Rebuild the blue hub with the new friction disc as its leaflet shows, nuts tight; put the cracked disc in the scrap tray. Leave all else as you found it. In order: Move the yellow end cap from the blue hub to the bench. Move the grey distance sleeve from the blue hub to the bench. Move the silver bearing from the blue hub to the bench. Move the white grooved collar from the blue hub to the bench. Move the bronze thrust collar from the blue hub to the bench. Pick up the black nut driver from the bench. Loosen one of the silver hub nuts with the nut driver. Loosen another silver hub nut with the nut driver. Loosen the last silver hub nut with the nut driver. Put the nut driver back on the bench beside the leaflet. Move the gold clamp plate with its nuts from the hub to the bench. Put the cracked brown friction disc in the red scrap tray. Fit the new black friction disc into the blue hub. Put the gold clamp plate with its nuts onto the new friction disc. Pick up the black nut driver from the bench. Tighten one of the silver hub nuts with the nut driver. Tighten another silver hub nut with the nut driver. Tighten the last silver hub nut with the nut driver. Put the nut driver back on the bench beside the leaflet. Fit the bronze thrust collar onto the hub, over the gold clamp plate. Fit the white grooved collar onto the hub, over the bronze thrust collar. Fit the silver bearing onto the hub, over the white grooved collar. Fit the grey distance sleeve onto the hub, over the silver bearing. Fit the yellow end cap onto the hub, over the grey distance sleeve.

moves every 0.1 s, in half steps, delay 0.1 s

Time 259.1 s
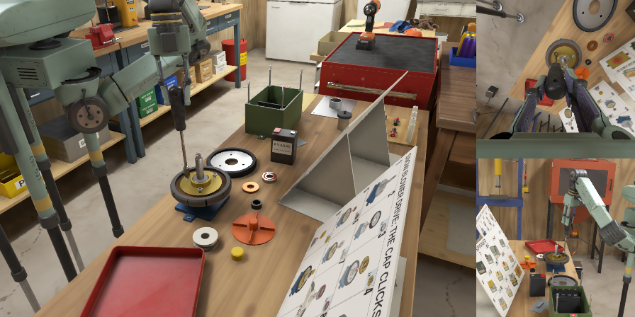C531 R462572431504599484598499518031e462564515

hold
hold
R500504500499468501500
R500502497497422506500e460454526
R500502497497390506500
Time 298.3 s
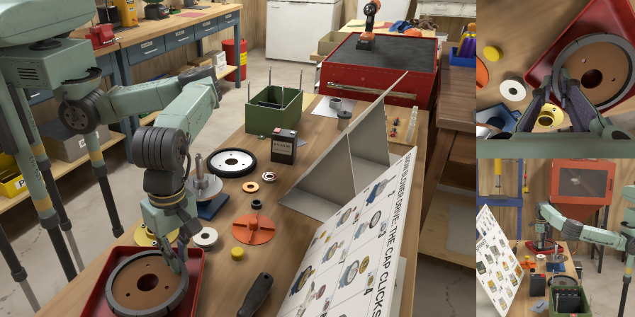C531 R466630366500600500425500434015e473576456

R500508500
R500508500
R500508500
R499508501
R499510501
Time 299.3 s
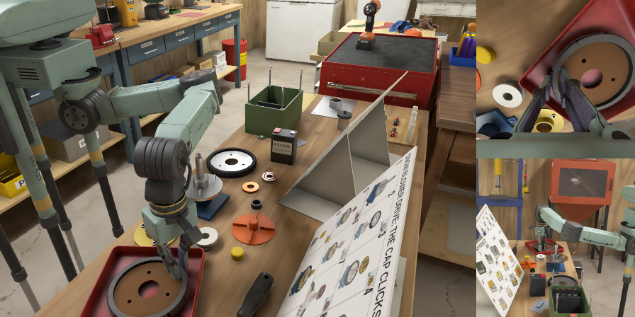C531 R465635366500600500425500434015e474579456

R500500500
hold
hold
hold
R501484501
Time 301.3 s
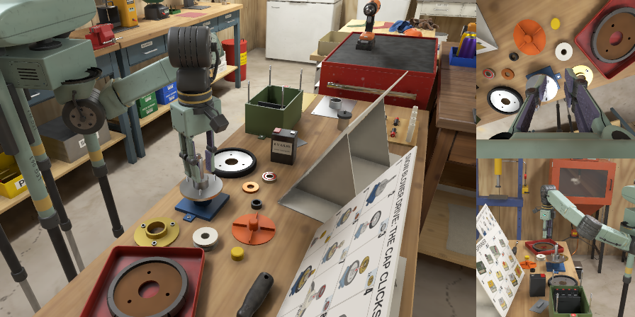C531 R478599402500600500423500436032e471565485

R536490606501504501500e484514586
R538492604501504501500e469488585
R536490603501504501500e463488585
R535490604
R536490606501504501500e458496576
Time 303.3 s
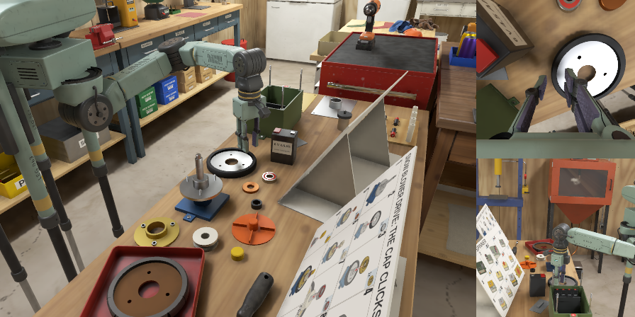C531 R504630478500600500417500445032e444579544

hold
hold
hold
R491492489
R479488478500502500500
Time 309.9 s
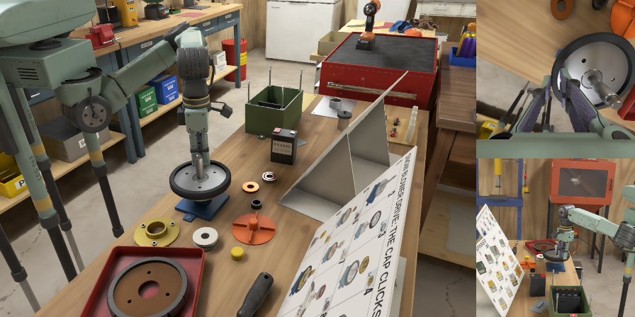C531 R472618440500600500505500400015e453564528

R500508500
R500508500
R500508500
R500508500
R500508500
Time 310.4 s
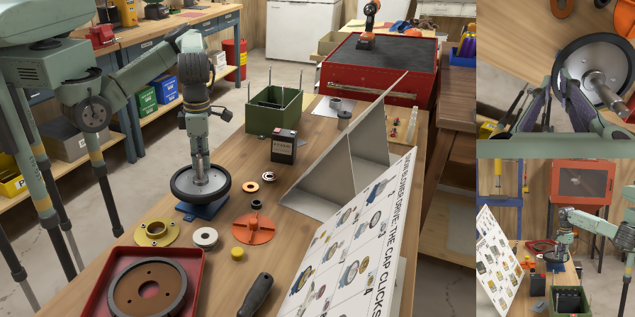C531 R472621440500600500505500400015e454565528

R500508500
R500508500
hold
hold
hold
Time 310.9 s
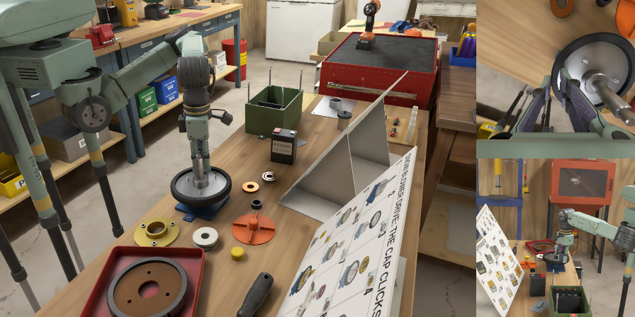C531 R472623440500600499505499400015e454566528

R500500500501500499540
R500500500501500499540
R499500499500500500540
R500500500499500501535
hold
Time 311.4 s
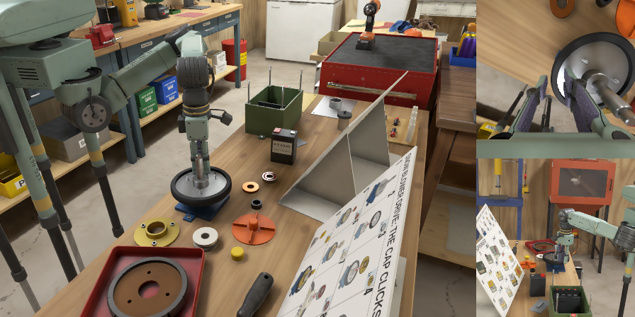C531 R472623439500600500505500400034e454566528

hold
hold
hold
R500490500
R500468500
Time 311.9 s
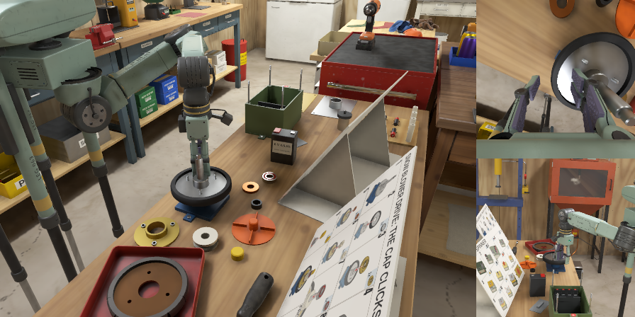C531 R472623440500600499505499400057e454566528

R500446500
R499432501
R499426499
R498424496e496474483
R489432482503506500500e506476473
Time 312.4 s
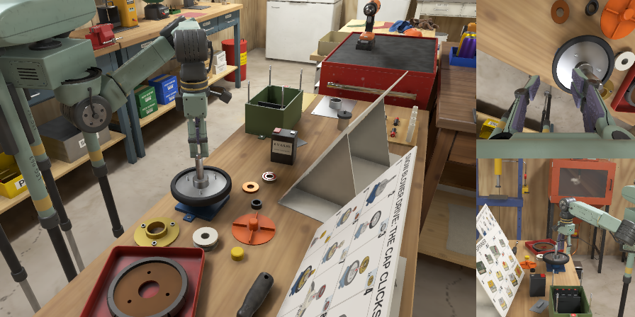C531 R472606439500600499505499400057e452560527

R471456449503514500500e536498449
R454482420500522500500e552506428
R449500408500528500500e547498418
R446508405500532500500
R446512405500532500500
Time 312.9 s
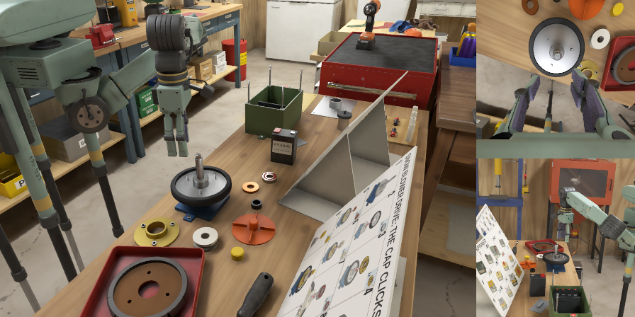C531 R462598422501600500487500401057e460558512

R446516405499534501500e543520399
R449530411499536501500e544538397
R457550426499534501500e533536416
R469576451500534500500e526540445
R485596475499530499500
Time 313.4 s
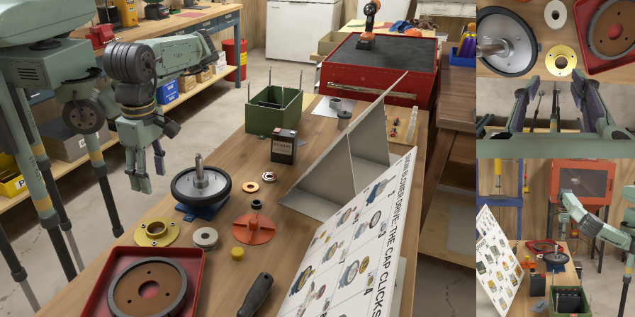C531 R448607399500600501456501410057e470562486

R495606490497528500500
R499594499497522500500
R499572501499514501500
R501548501499508501500
R501524501
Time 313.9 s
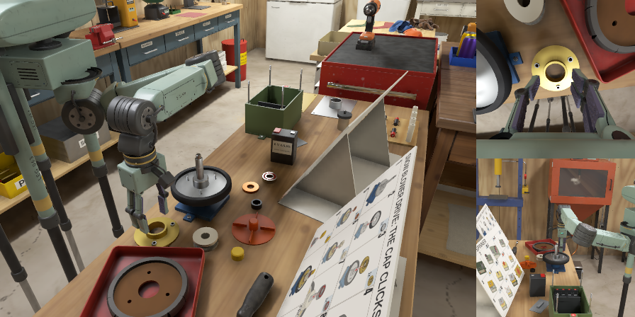C531 R447631397500600500439500421057e475574483

hold
hold
hold
R500510500
R500520500
R500522500
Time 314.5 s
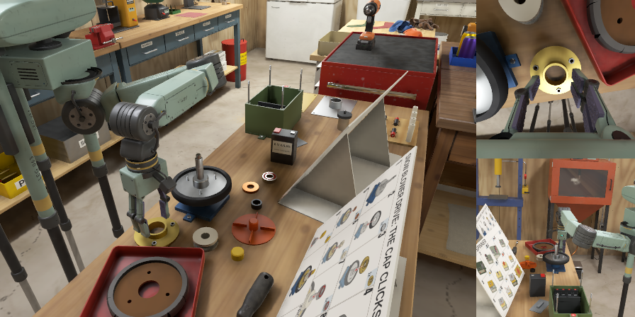C531 R447633397500600500439500421057e475576483

R500516500
R500508500
hold
hold
R500500500500498500460
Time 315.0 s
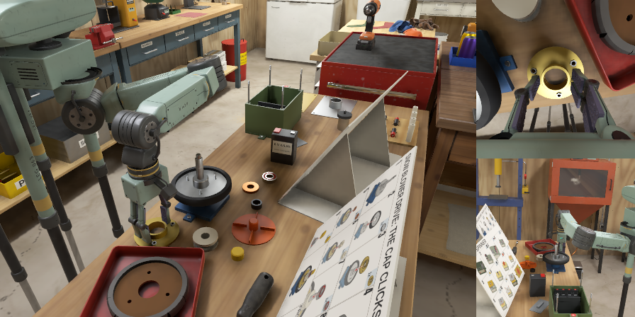C531 R447637397500600500439500421057e475578483

R500500500500498500460
R500500500500500500460
R500500500500500500460
R500500500501500499490
R500500500501500499490
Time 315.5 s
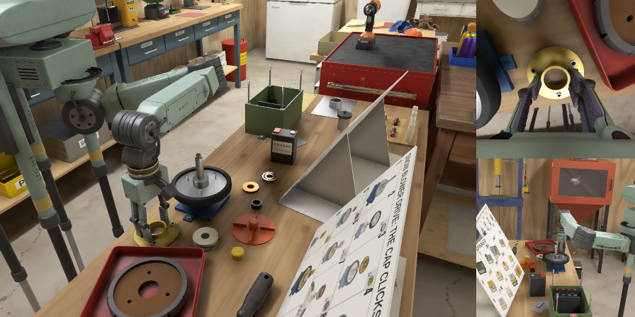C531 R447637397500600500439500421049e475578483

R500498500500500500490
R500488500
R500474500
R500460500
R500448500e496484499
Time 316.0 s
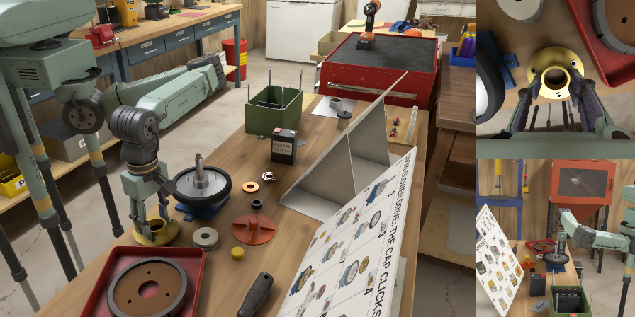C531 R447634397500600500439500421049e475576483

R500436500
R500428500
R503416503
R507414507
R518418516
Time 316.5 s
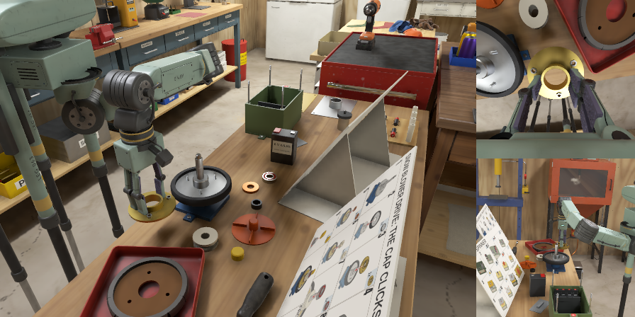C531 R448615398500600500439500421049e473569483

R528428531
R540442545
R549454553
R554462557e494508551
R555466558
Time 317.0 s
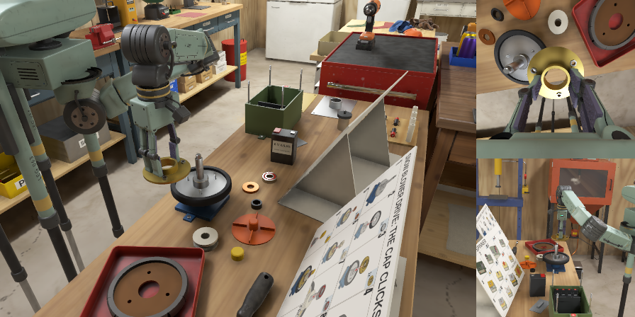C531 R458598408500600500439500421049e470564493

R555470561e480492558
R554480560e472480558
R540510545e482500546
R527540527
R513560512
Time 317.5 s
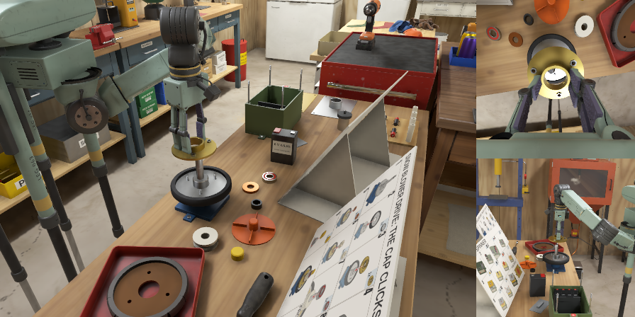C531 R471596423500600500439500421049e465564507

R503564503
R499558501
R500548500
R500536500
R500528500
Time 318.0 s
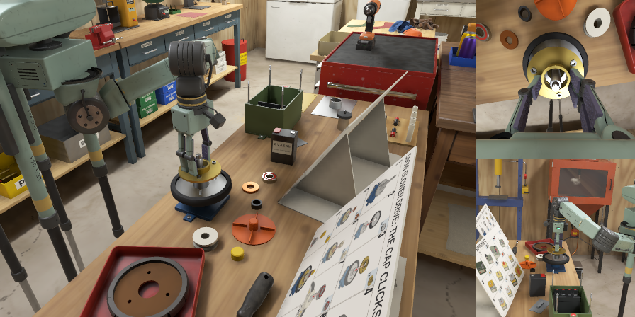C531 R472612423500600500439500421049e467572511

R500514500
hold
hold
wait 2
R500500500
R500504500500502500500
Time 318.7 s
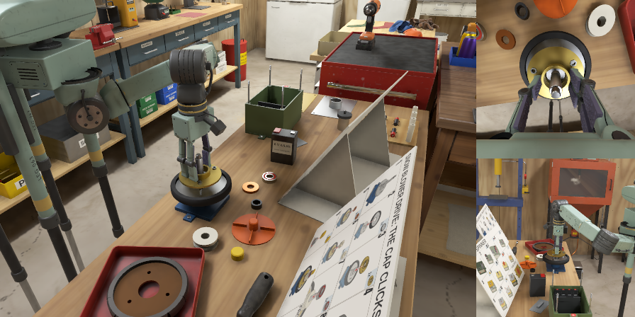C531 R472615423500600500439500421048e467574512

R500508500
R499508499
R500508500
R500506500
R499508501
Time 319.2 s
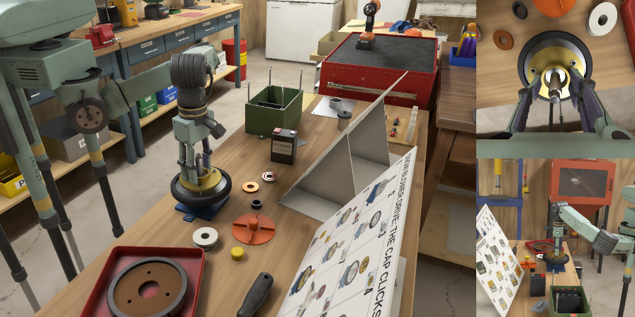C531 R472617423500600500438500421048e467575512

R499508501
R500508500
R500506500
R500506500
R500508500
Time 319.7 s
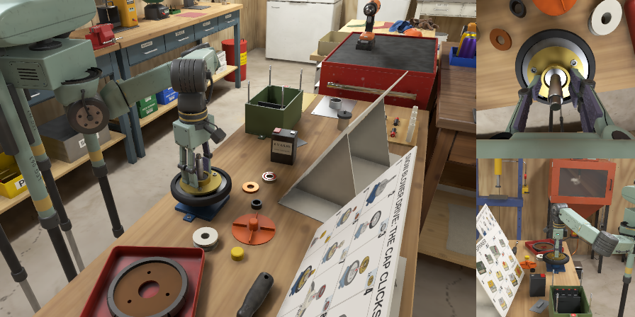C531 R472620423500600500438500421048e468576512

R500506500
hold
hold
R500502500500500500510
R500502500500500500509
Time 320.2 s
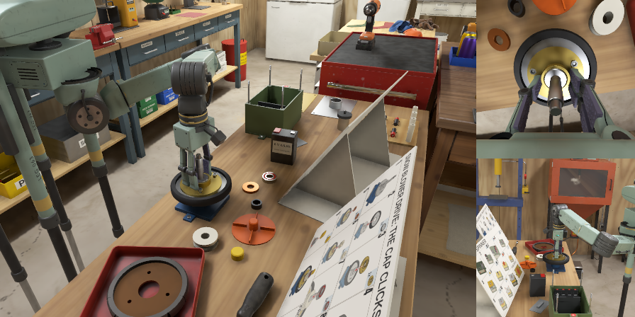C531 R472621423500600500438500421048e468577512

hold
hold
R500486500
R500460500
R500438500
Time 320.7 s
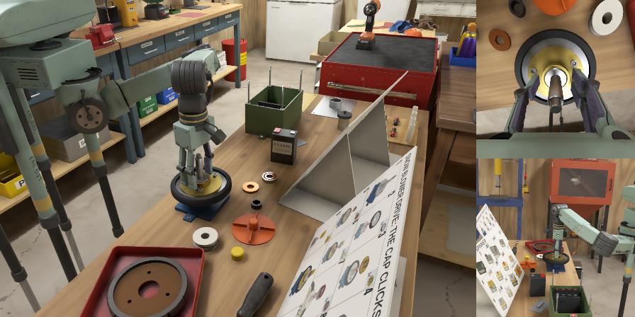C531 R472619424500600500438500421058e468576512

R500428500
R500424497500502500500
R503422494499504501500e498472482
R514442472497514503500
R535474437493526507500
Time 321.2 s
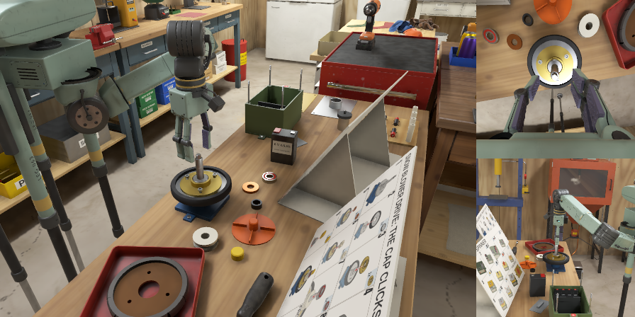C531 R472599422499600499436499423058e466568509

R549506410491538510500e529510424
R556522399485546511500e526512421
R555528404481550509500
R552530404478554510500
R554534401475556510500
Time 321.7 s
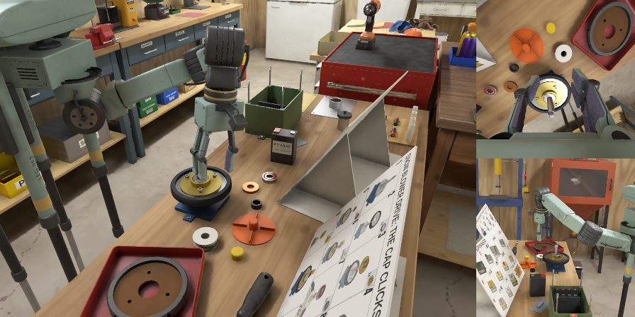C531 R485601399487599489412483455058e473571490

R555534401472556507500
R557532401469558504500
R554530401469556502500
R553536402469552502500
R549540410470546500500
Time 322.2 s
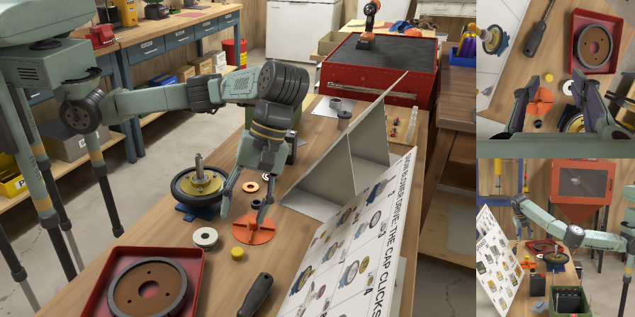C531 R500609372470593476404472510058e476583463

R544552421470540497500
R533572443473534497500
R524582462477530495500
R513574482484520497500
R505554494491510498500
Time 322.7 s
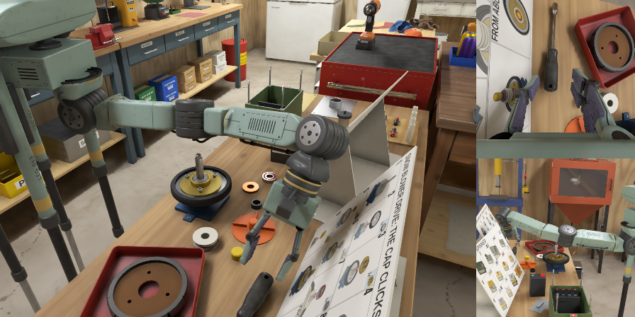C531 R508624357461586467414478546058e470590440

R503526500
R500508500499500499500
R500500500
hold
R497504497500500500488
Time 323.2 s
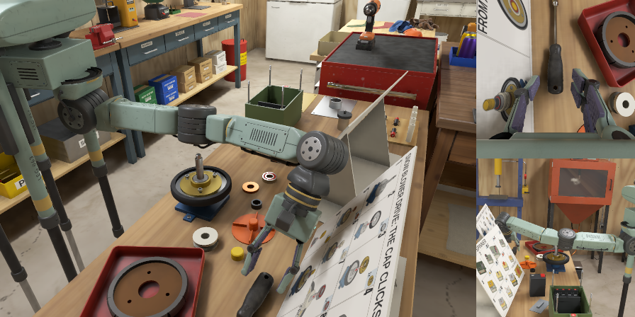C531 R509631356460585466416481550058e471595441

R491518492
R488530489
R488528489
R490520491
hold
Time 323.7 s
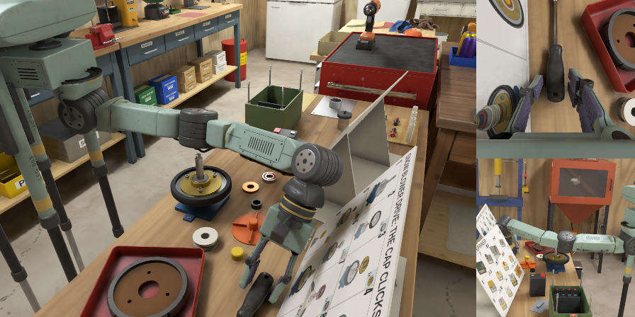C531 R506636354460585466416481550046e472598442

hold
R500502500
hold
R500502500500500500485
hold
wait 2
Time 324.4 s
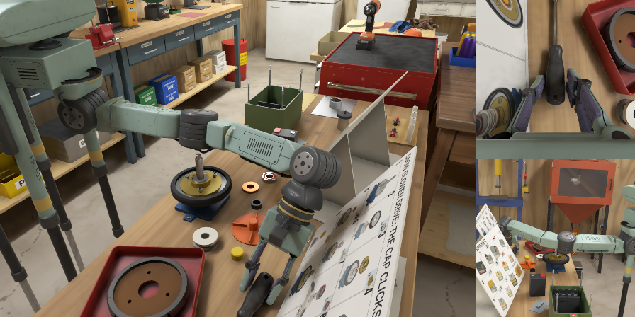C531 R506637354460585466416481550036e472599442

hold
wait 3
R500490500496498502500
R500476500490496505500
R500464500486494506500
R497458497483492509500
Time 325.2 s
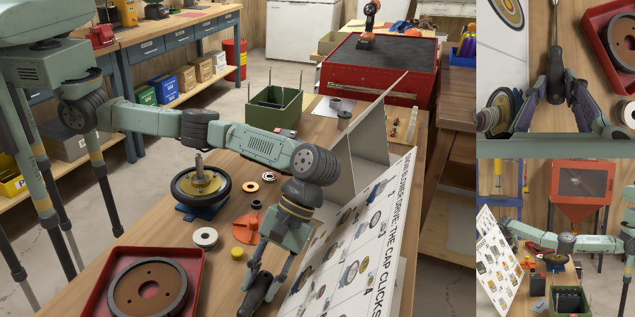C531 R506635354460583462415481550032e473599444

R495454493481490509500
R494448492479490511500
R491446489476490511500
R491448486475490510500
R489454485476492508500
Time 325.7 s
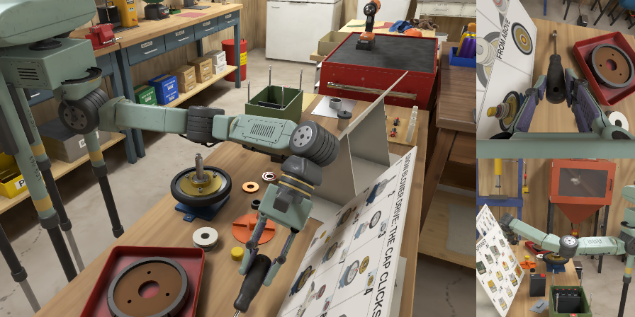C531 R505622352457571445412482545032e475601453

R489458485479492508500
R491468486483494507500
R491478489488496505500
R495490493
hold
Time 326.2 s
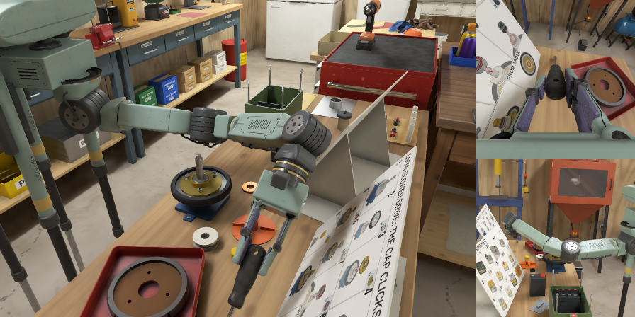C531 R502612348457559431411485542032e476605459

R500498500
R500498500499500501500
R500500500499500501490
R500500500500500500490
R500500500500500500490
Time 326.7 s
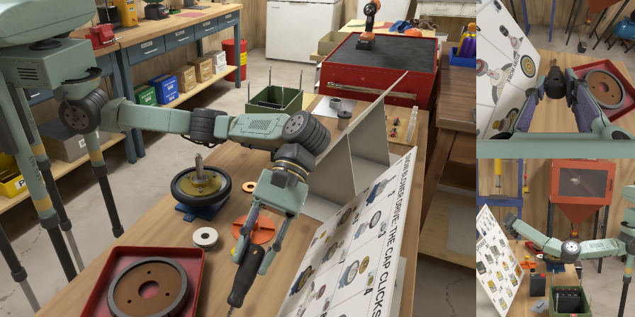C531 R502612348457557430411484542032e476605459

hold
hold
hold
R499496501
R499480507504496501500
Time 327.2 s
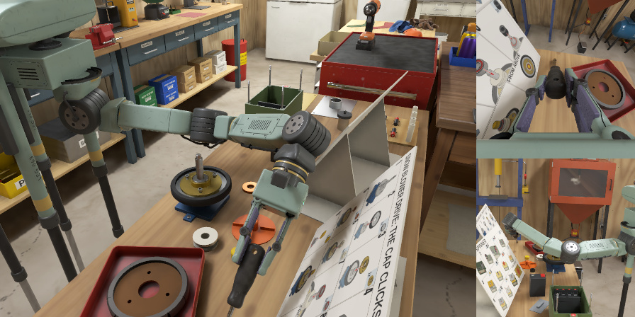C531 R502612348457557430411484542031e476605459

R496458513509492505500
R492432517518484513500
R491414522527476521500
R486406530535466527500
R482406543544454532500
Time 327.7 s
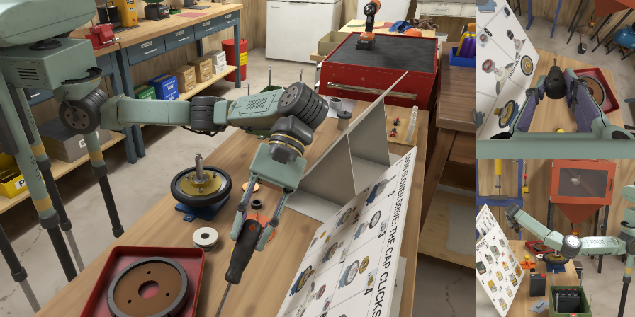C531 R501598351460563433409471528031e477595460

R477424558550444534500
R474440568554434538500
R471456571556428537500
R471466568554426533500
R469472564551422530500
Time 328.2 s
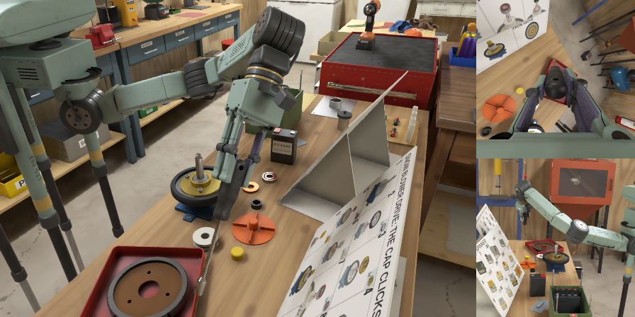C531 R494579367470580448426446460031e474573469

R469474561549416526500
R470476560548414522500e472436528
R468478560545412519500e477454522
R468482563542410513500e483470522
R467486567539408508500e480470528
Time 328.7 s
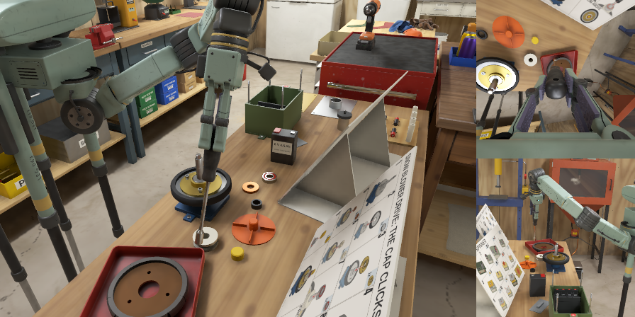C531 R487573382482593467486465408031e468556478

R464488570534408504500e479470532
R463490574533408500500e483478531
R466492577527416497500e481478539
R472498572520430496500e474472547
R480502560514452496500e477478541
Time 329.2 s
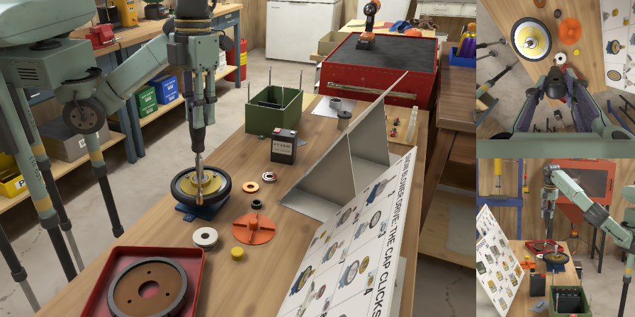C531 R476570403499600492570495429031e462549488

R488506543510472498500e486492530
R495504523504486498500e497500516
Re500500506
hold
hold
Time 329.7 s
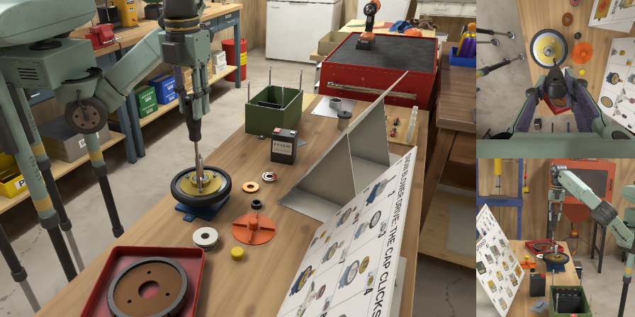C531 R473571413503600500586497450031e459546495

R500502500499480501500e500500500
R500502500500458503500e500500500
R501504501501454501500e500500497
R500504500500460500500e500502500
R500510500500476500500
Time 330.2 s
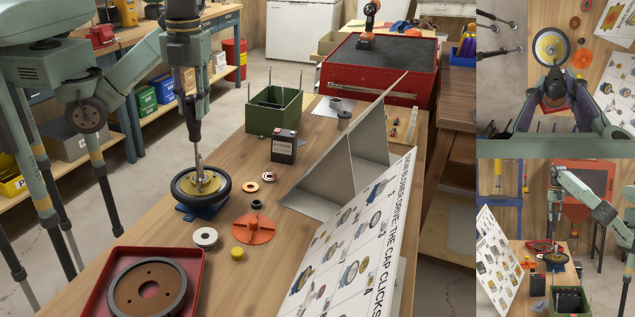C531 R473571413502600500596499471031e459546495

R499514501
R500510500
R501508501
hold
hold
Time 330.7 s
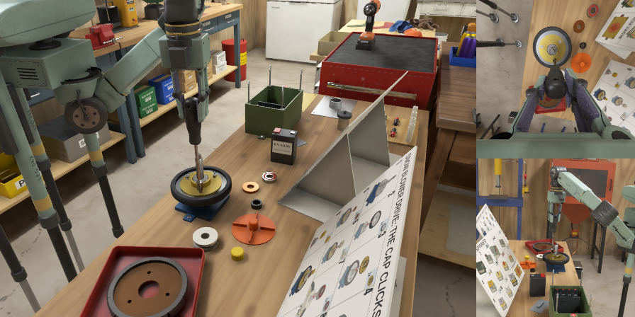C531 R473573413502600500598498481031e459546496

R501508499501548501500
R501508499501598501500e536548487
R503504500500618500500
R501500501500616500500e524534489
R500500500500616500500e510514495
